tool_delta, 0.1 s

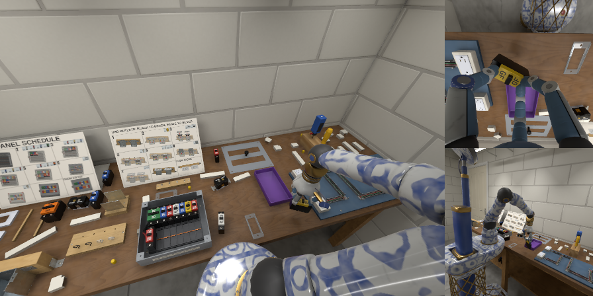R 305 619 371, 1 100 1, -97 1 26, 28, tips 0 -46 148, 6 8 146, -7 8 146. Base. Camera 1624, 0 67 74, 100 0 0

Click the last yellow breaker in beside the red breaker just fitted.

R519538470500501508485t500533490i490479489m510479489 B500500500
